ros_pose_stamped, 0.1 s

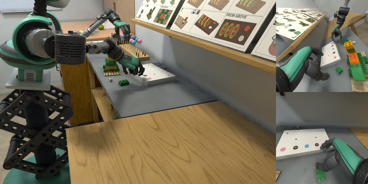R 489 -158 883, 19 44 -88, 92 -40 -1, 53, tips 15 14 124, 23 82 126, 6 82 125, -10 40 66, -22 39 60. L 524 146 995, 10 -33 -94, -30 89 -34, 69, tips 15 -5 124, 24 -89 125, 6 -89 125, -10 -40 66, -21 -39 60. Base. Camera 162 -1233 1267, 29 87 -40, 95 -32 -1
right_pose: {position: {x: 0.4887, y: -0.1581, z: 0.8830}, orientation: {x: -0.812, y: -0.529, z: -0.205, w: 0.138}}
right_gripper: {position: 0.0532}
right_thumb: {thumb_x: 0.0150, thumb_y: 0.0137, thumb_z: 0.1242}
right_index: {index_x: 0.0232, index_y: 0.0818, index_z: 0.1256}
right_middle: {middle_x: 0.0063, middle_y: 0.0820, middle_z: 0.1252}
right_ring: {ring_x: -0.0100, ring_y: 0.0403, ring_z: 0.0657}
right_little: {little_x: -0.0215, little_y: 0.0391, little_z: 0.0598}
left_pose: {position: {x: 0.5239, y: 0.1458, z: 0.9951}, orientation: {x: -0.160, y: 0.972, z: -0.171, w: 0.023}}
left_gripper: {position: 0.0685}
left_thumb: {thumb_x: 0.0150, thumb_y: -0.0053, thumb_z: 0.1244}
left_index: {index_x: 0.0238, index_y: -0.0885, index_z: 0.1251}
left_middle: {middle_x: 0.0060, middle_y: -0.0891, middle_z: 0.1252}
left_ring: {ring_x: -0.0096, ring_y: -0.0400, ring_z: 0.0660}
left_little: {little_x: -0.0215, little_y: -0.0388, little_z: 0.0597}
base: {forward: 0.0000, left: 0.0000, turn_left: 0.000}

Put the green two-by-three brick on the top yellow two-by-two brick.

right_pose: {position: {x: 0.4926, y: -0.1579, z: 0.8817}, orientation: {x: -0.882, y: -0.432, z: -0.168, w: 0.085}}
right_gripper: {position: 0.0519}
right_thumb: {thumb_x: 0.0150, thumb_y: 0.0157, thumb_z: 0.1242}
right_index: {index_x: 0.0232, index_y: 0.0798, index_z: 0.1256}
right_middle: {middle_x: 0.0063, middle_y: 0.0790, middle_z: 0.1251}
right_ring: {ring_x: -0.0100, ring_y: 0.0403, ring_z: 0.0668}
right_little: {little_x: -0.0215, little_y: 0.0391, little_z: 0.0589}
left_pose: {position: {x: 0.5744, y: 0.1150, z: 0.9679}, orientation: {x: -0.230, y: 0.955, z: -0.184, w: 0.044}}
left_gripper: {position: 0.0683}
left_thumb: {thumb_x: 0.0151, thumb_y: -0.0051, thumb_z: 0.1243}
left_index: {index_x: 0.0237, index_y: -0.0887, index_z: 0.1251}
left_middle: {middle_x: 0.0060, middle_y: -0.0892, middle_z: 0.1252}
left_little: {little_x: -0.0212, little_y: -0.0388, little_z: 0.0595}
